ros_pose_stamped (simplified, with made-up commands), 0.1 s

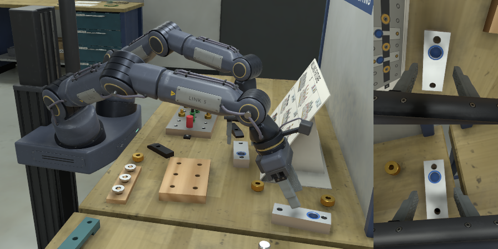R 743 -412 75, 50 -3 -87, -6 -100 -1, 61. L 584 -118 60, -1 0 -100, -99 -15 1, 61. Base. Camera 695 -1230 559, -23 90 -38, 97 25 1
right_pose: {position: {x: 0.7432, y: -0.4120, z: 0.0754}, orientation: {x: 0.966, y: -0.030, z: 0.257, w: 0.005}}
right_gripper: {position: 0.0614}
left_pose: {position: {x: 0.5842, y: -0.1184, z: 0.0603}, orientation: {x: 0.760, y: -0.650, z: -0.002, w: 0.002}}
left_gripper: {position: 0.0608}
base: {forward: 0.0000, left: 0.0000, turn_left: 0.000}

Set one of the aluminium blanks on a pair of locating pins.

right_pose: {position: {x: 0.7436, y: -0.4118, z: 0.0642}, orientation: {x: 0.965, y: -0.031, z: 0.260, w: 0.008}}
left_pose: {position: {x: 0.5838, y: -0.1181, z: 0.0607}, orientation: {x: 0.760, y: -0.650, z: -0.002, w: 0.002}}
